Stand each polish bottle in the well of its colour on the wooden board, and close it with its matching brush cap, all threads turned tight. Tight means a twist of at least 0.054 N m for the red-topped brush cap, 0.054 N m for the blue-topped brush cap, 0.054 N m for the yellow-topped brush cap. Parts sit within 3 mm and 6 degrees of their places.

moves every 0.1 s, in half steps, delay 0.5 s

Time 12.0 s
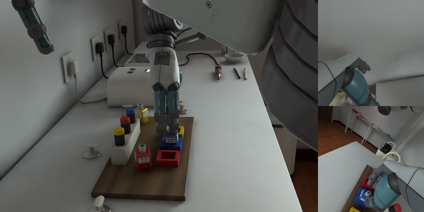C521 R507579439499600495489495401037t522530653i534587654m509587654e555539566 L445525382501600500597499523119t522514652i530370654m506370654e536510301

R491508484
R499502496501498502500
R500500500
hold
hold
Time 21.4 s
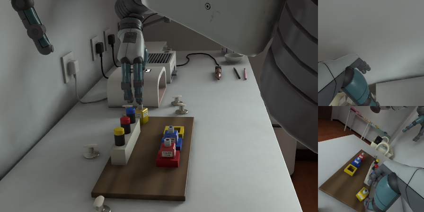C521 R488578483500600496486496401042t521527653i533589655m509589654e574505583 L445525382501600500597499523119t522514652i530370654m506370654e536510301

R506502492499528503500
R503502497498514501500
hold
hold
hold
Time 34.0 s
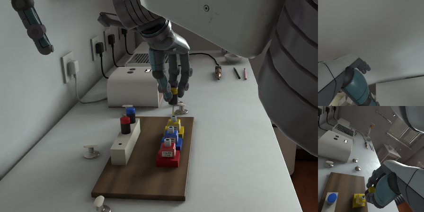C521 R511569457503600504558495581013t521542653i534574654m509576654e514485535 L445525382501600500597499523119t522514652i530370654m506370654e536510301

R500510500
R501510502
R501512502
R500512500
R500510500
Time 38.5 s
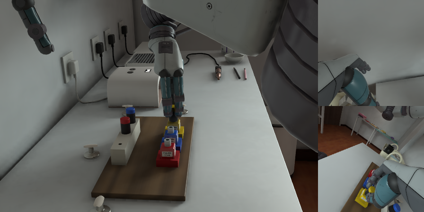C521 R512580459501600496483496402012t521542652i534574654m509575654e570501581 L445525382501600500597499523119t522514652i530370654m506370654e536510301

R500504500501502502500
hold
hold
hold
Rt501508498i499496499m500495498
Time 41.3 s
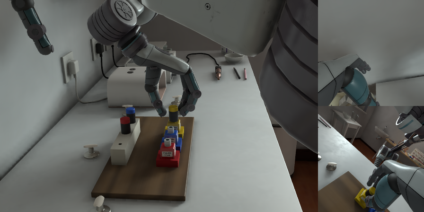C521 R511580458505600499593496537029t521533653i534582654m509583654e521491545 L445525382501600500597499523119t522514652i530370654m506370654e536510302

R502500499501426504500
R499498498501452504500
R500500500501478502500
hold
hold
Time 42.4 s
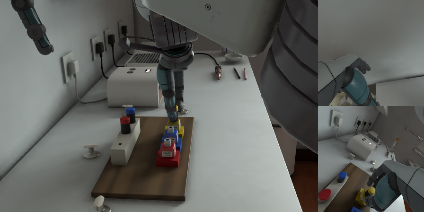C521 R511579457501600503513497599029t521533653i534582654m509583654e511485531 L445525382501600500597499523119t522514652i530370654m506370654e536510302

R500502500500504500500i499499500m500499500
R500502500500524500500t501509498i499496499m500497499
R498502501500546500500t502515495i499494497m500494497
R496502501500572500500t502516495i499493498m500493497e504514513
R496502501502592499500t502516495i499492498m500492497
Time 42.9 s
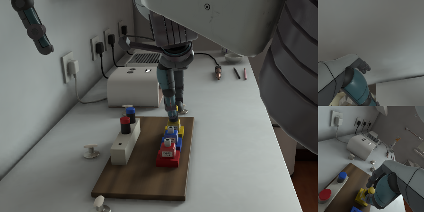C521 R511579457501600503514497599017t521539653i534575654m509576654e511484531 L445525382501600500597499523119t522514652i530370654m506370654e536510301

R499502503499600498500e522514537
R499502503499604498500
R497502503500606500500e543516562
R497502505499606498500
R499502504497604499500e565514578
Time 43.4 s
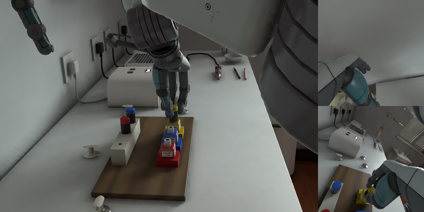C521 R511579457501600503560497580013t521542652i534574654m509575654e513487533 L445525382501600500597499523119t522514652i530370654m506370654e536510301

R501502504498604501500
R501502504498606501500e585514584
R501504504498606501500
R501502504498606501500
R501502504496604501500e611520580
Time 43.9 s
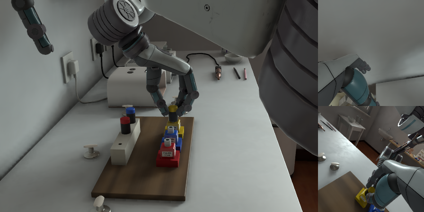C521 R511579458503600501599497487013t521541652i534574654m509575654e525491550 L445525382501600500597499523119t522514652i530370654m506370654e536510301

R501504502496598501500
R503504501498592501500
R503502501499582503500
R503502501499572503500
R502502499499566503500
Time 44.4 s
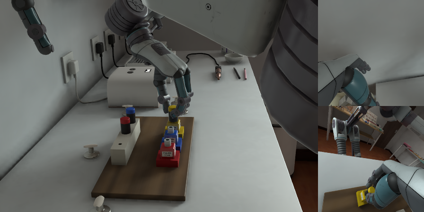C521 R511580459502600499545498411013t521542652i534574654m509575654e549495571 L445525382501600500597499523119t522514652i530370654m506370654e536510301

R502504499499562503500
R503504501499558503500
R502502499501544502500
R502502499501522502500
R500502500
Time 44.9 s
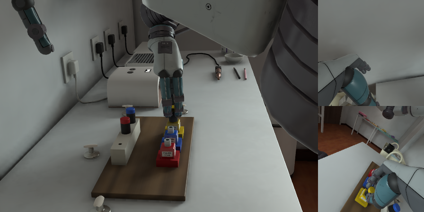C521 R511580459501600498483498402013t522541652i534574654m509575654e569500581 L445525382501600500597499523119t522514652i530370654m506370654e536510301

hold
R500502500500500500500
hold
hold
Rt501508498i499496499m499496499
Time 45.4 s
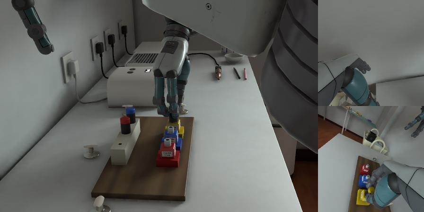C521 R512580459499600498452498412013t522541652i534574654m509575654e575502583 L445525382501600500597499523119t522514652i530370654m506370654e536510301

R500500500t500501500i500499500m500499500
Rt500499500i500501500m500501500
R500500500500496500500
R498502501500476500500t500499500i500501500m500501500
R498504501500454500500i500501500m500501500
R498504501500440500500t500496500i500505500m500505500
R496502501499434498500t500493500i499508500m500506500
R496498499499432498500t500494500i499506500
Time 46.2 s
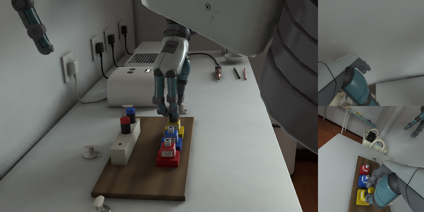C521 R512580459499600498453498412016t521540653i534575655m509576654e575502583 L445525382501600500597499523119t522514652i530370654m506370654e536510301

R497498499501424497500t500497500e421480464
R497500499501412497500
R495500497501402497500
R497502497499396498500e389486428
R497500497500392500500
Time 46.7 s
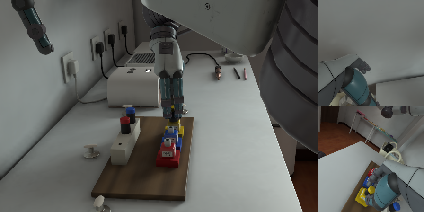C521 R511580459501600497504497400028t521534653i534582655m509582654e565500579 L445525382501600500597499523119t522514652i530370654m506370654e536510301

R499498496502390499500e393482412
R501498496502390499500
R499498496502390499500e413482412
R501500496502390499500e422476412
R499500496503390501500e430466411
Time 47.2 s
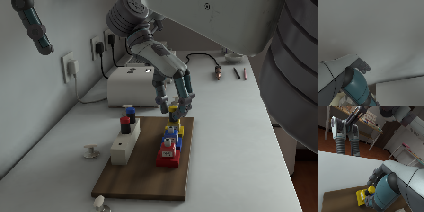C521 R511580458503600498581497441030t521533653i533583655m509583654e540496564 L445525382501600500597499523119t522514652i530370654m506370654e536510301

R502502499503390501500
R501496497503392501500e457476438
R504498499503402501500
R502496499503422501500
R500496500501448502500e488486483
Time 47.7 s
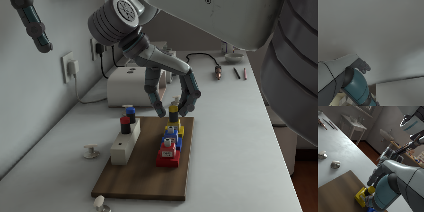C521 R511580457504600500593497537030t521533653i533583655m509583654e518491542 L445526382501600500597499523119t522514652i530370654m506370654e536510301

R500500500
R500500500501494502500
hold
hold
hold
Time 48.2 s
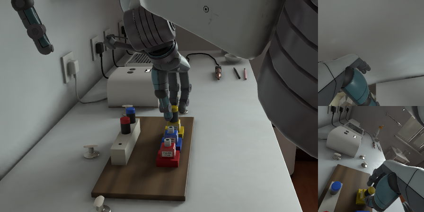C521 R511580457502600502538497593030t521533653i533583655m509583654e512487532 L445525382501600500597499523119t522514652i530370654m506370654e536510302

R500498500t500502500i500498500m500498500
Rt500505500i500494500m500495500
R498498501t500508500
Rt500504500i500494500m500495500
Rt500503500i500495500m500495500
R500502500500504500500t500503500m500495500
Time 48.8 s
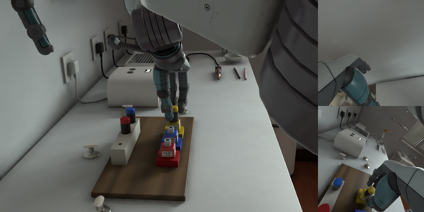C521 R511580457501600503537497593030t521533653i533583655m509583654e512487532 L445525382501600500597499523119t522514652i530370654m506370654e536510301

R500502500500524500500t500501499i500498499m500499499
R501502502500548500500t501508498i499496498m500497498
R499504503500574500500t502514496i499494498m499494497e515510527
R499502503499594498500t502516495i499493498m499493497
R499502503499604498500t502516495i499492497m499493497e538518555
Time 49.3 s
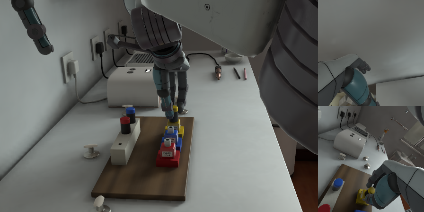C521 R511579457501600503538497593016t521539653i534575655m509576655e512487532 L445525382501600500597499523119t522514652i530370654m506370654e536510301

R499502503499608498500i499492497m500492497
R501502502499608498500t501514496e560516576
R503504503497608499500e572516582 Le499506498
R499502503498608501500
R501502504497608499500e592516586
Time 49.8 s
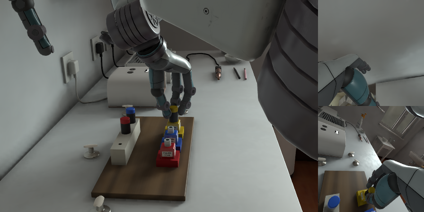C521 R511580457503600502584497554013t522542652i534574654m508575654e517490540 L445525382501600500597499523119t522514652i530370654m506370654e536510301

R503502503497604499500
R503502501498596501500
R502502499496576501500
R502500499496558501500e566508542
R500502500498548501500
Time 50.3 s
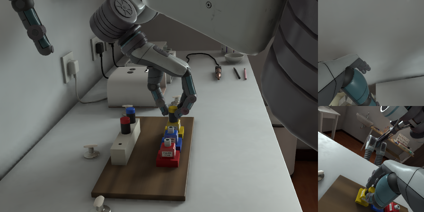C521 R511580458503600500591497459012t522542652i534573654m509575654e536494561 L445525382501600500597499523119t522514652i530370654m506370654e536509301

R500502500498544501500t501512497i498494499m500493498
R502502499498544501500t501509498i499496499m500494498
R502502499498542501500t502511497i499495499m499493497
R500502500498532501500t503514496i499495498m499492497
R500502500500520500500t504515495i498494498m499491496
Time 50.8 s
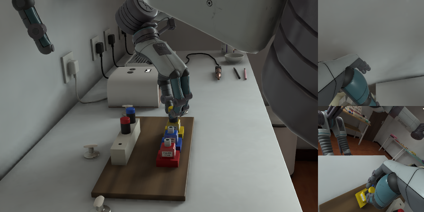C521 R511580458502600498537497407012t521542652i534573654m509576654e555497574 L445525382501600500597499523119t522514652i530370654m506370654e536509301

R500502500500514500500
R498500501500496500500
R498500501t505515496
hold
hold
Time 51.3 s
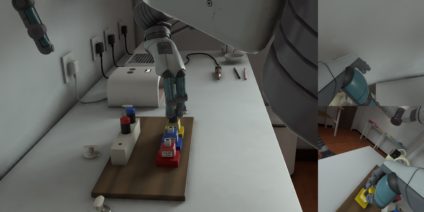C521 R511580458501600497507497400013t520541652i534572654m509576654e564499579 L445525382501600500597499523119t522514652i530370654m506370654e536509301

hold
R499500498500518500500
R499500498500534500500
R500500500498540501500t506515495
R500502500498540501500
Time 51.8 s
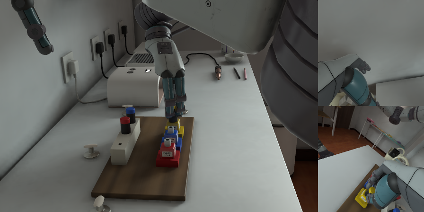C521 R511580458501600497508497400012t520541652i533572654m509576654e564499579 L445525382501600500597499523119t522514652i530370654m506370654e536509301

R500502500500542500500t509516496
R500500500501540502500
R500500500501524502500
R498500501498510501500
Rt507515495i499498499m499489495
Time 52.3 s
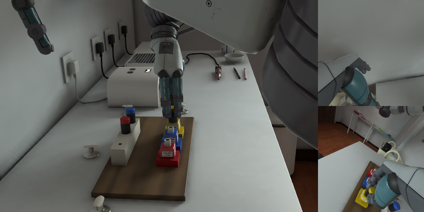C521 R512580458501600496478497403012t518541652i533571654m509577654e570501581 L445525382501600500597499523119t522514652i530370654m506370654e536509301

hold
Rt508514496
Rt506510497i500499500m500492497
Rt502504499m500497499
Rt500499500i500501500m500501500
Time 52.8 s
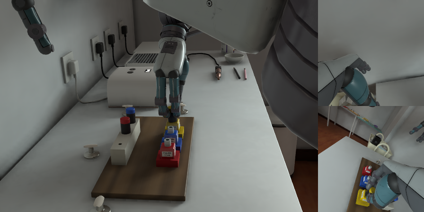C521 R512580458499600496463496407011t519542652i533570653m509577655e574502583 L445525382501600500597499523119t522514652i530370654m506370654e536509301

R500500500502500499500
R500498500i500502500m500501500
R500488500t500499500m500501500
R500476500t500497500i500503500m500503500
R497468499500492500500t501492500i500511500m500507499
R490466501500480500500t502491501i500513501m500507500
R480476502500462500500t502494501i500510501m500504500
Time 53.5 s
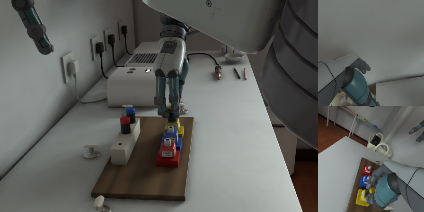C521 R511580458499600497463497407015t519540652i533571653m508579655e574502583 L445525382501600500597499523119t522514652i530370654m506370654e536509301

R471488503500446500500
R463494503500434500500m501499500
R459494503500426500500
R457494503500418500500
R456498501502414499500e390480436
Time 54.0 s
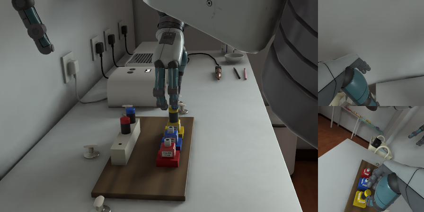C521 R510572459500600497478497403033t520531653i533584654m508586655e572500582 L445525382501600500597499523119t522514652i530370654m506370654e536509301

R454500502502410499500
R453500502502410499500
R453504502502410499500e398490415
R453506502503410501500e405488413
R458508501504418501500e420490418
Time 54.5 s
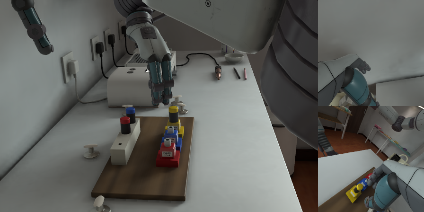C521 R500571459501600496538496408034t521531653i533585654m509585655e549497571 L445525382501600500597499523119t522514652i530370654m506370654e536509301

R469512501504438501500e442494436
R479510500504460501500e463484455
R490506503503480501500
hold
R501502502503500501500
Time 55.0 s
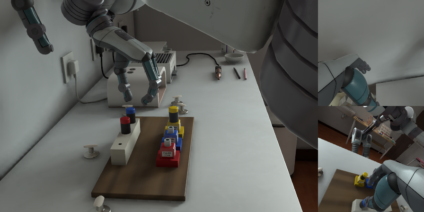C521 R488571460503600496594496466034t521531653i533585654m509585655e525495550 L445525382501600500597499523119t522514652i530370654m506370654e536509301

hold
hold
R502508499t501502500i500498500m500497500
R502518499502500499500t501505499i500499500m499498499
R500528500t500502500m500499500
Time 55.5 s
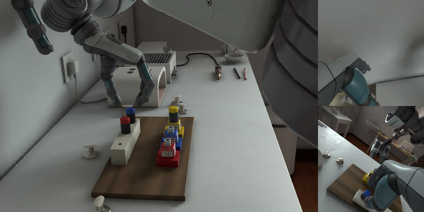C521 R485573460504600498599496490034t521531653i533585654m509585655e520493545 L445525382501600500597499523119t522514652i530370654m506370654e537509301

R500532500i500499500m500499500
R500526500500502500500t500499500
R500518500
R500510500
hold
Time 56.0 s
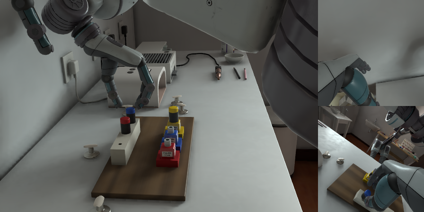C521 R485575460504600500599496490029t522534653i533583654m509583654e519494544 L445525382501600500597499523119t522514652i530370654m506370654e537509301

hold
hold
Rt500503500i500497500m500497500
Rt500506500i500494500m500495500
Rt500509500i500496500m500495500
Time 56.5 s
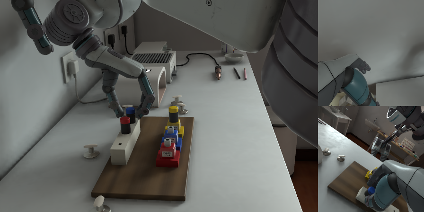C521 R485581460504600500599496489029t521533653i533583654m509583654e519496544 L445525382501600500597499523119t522514652i530370654m506370654e537509301

R500498500t500504500i500495500m500495500
Rt500503500i500495500m500495500
Rt500499500i500498500m500499500
Rt501507498i500499499m500498499
R500498500t501514496i499497498m499496497
R500490500t502518494i499494497m499493496
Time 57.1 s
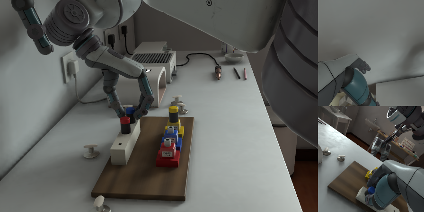C521 R485581460504600500599496489018t521540653i533578654m509578655e519496544 L445525382501600500597499523119t522514652i530370654m506370654e537509301

R500478500t501516495i499493498e500488500
R500460500i499492498m500493498e503480503
R501448497500496500500m500493498e503478501
R512450490500482500500e495476491
R527462479502462499500e481478473
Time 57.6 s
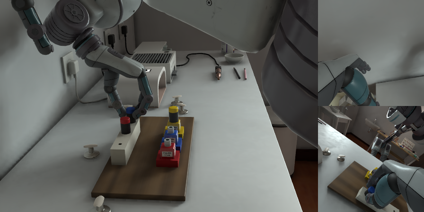C521 R485580460504600500599496489014t522542652i533576654m509576654e519496544 L445525382501600500597499523119t522514652i530370654m506370654e537509301

R542474466502440499500e470486457
R551482455502426499500e465482448
R558488452500418500500e463482443
R560492452500416500500e462466432 Le500504500
R559500454502418499500e464456425
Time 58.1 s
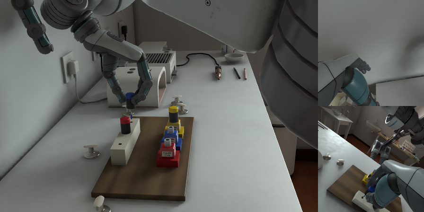C521 R487569459503600500600497499013t522542652i534576654m509575654e518490542 L445525382501600500597499523119t522514652i530370654m506370654e536509301

R553500456502424499500e468450424 Le500496500
R542508468501442497500e478454436
R526508477500462500500e486466454
R514510491500482500500e492496482
Re498500494
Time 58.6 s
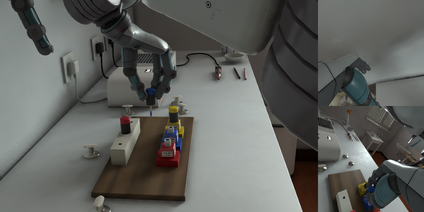C521 R501565447502600502577497564013t522542652i534576654m509575654e509483526 L445525382501600500597499523119t522514652i530370654m506370654e536510301

hold
hold
hold
hold
R501502497
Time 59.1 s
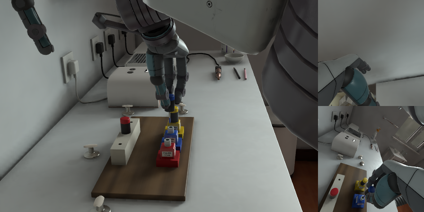C521 R509567441501600504546496589013t522542652i534576654m509575654e505476516 L445525382501600500597499523119t522514652i530370654m506370654e536509301

R501506497501500497500
R501508497
R499510498
R499512498
R500512500
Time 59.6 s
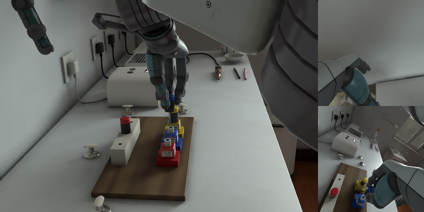C521 R509567441501600504546496589013t522542652i534576654m509575654e505476516 L445525382501600500597499523119t522514652i530370654m506370654e536509301

R500510500
R500510500
R500512500
R500512500
R500510500
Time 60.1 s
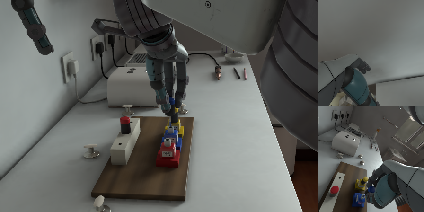C521 R509570440502600505546495589013t522542652i534576654m509575654e504478515 L445525382501600500597499523119t522514652i530370654m506370654e536509301

R500510500
R500510500
R500512500
R500512500500498500500
R500510500500494500500
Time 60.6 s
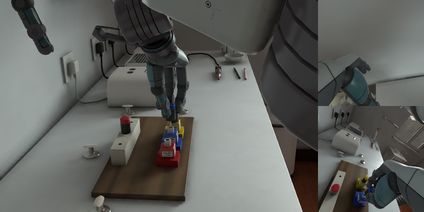C521 R509573440502600504546495589013t522542652i534576654m509575654e504480515 L445525382501600500597499523119t522514652i530370654m506370654e536509301

R500508500500484500500
R502506499501474502500e496492487
R504504499501468502500t500514496
R502502499500466500500
R502504499500466500500
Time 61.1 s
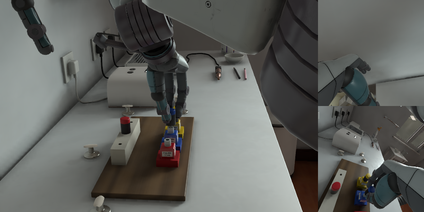C521 R509576440502600504545495589013t522542652i534576654m509575654e503482514 L445525382501600500597499523119t522514652i530370654m506370654e536509301

R500504500500468500500
R502504499500472500500e499490496
R501506502500478500500
R501508502501484502500
R500512500
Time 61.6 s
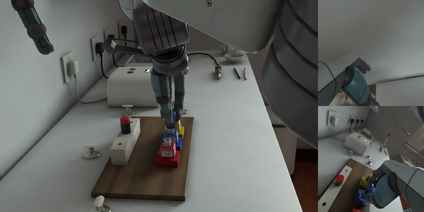C521 R509577440501600505521495598013t521542652i534576654m509575654e503481511 L445525382501600500597499523119t522514652i530370654m506370654e536509301

R498500501500502500500
R498498501499502498500
hold
hold
hold
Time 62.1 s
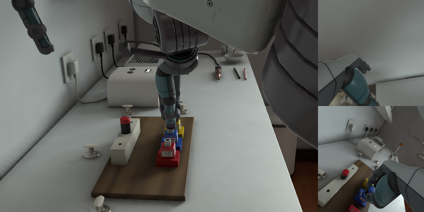C521 R510577440499600505500495600013t521542653i534575654m509575654e502480510 L445525382501600500597499523119t522514652i530370654m506370654e536509301

R500500500
hold
R499498503
R499496504497500499500
R501498504497506499500
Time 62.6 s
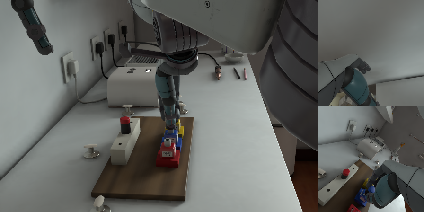C521 R509577440500600505500495600013t521542653i534575654m509575654e502480511 L445525382501600500597499523119t522514652i530370654m506370654e536509301

R501502502499514498500
R500504500500526500500
R497504499500536500500
R497504499500538500500e501506502
R498506501500528500500
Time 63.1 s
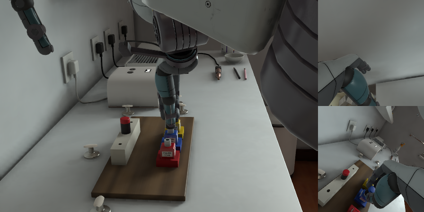C521 R509577441500600504501496600013t521542653i534575654m509575654e503480512 L445525382501600500597499523119t522514652i530370654m506370654e536509301

R500506500500498500500
R500500500500494500500
R500500500
hold
hold
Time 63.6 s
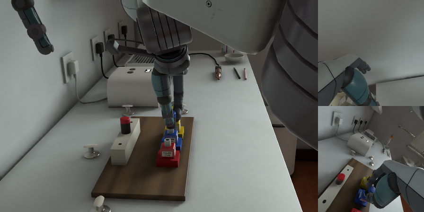C521 R509577441501600504527496596013t520543652i534575654m509576654e503481513 L445525382501600500597499523119t522514652i530370654m506370654e536510301

hold
hold
R499500498
R497498499501500497500
R497498499501498497500t503514496i498492497
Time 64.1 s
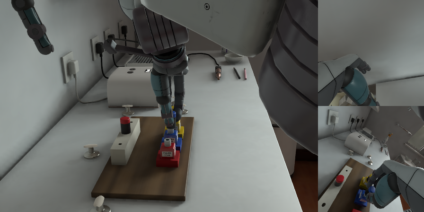C521 R509577441501600504526496596013t520543652i534575654m509576654e503482513 L445525382501600500597499523119t522514652i530370654m506370654e536510301

R499500498500496500500
R499502498500492500500
R500504500500486500500
R502504499500482500500
R502502499500480500500
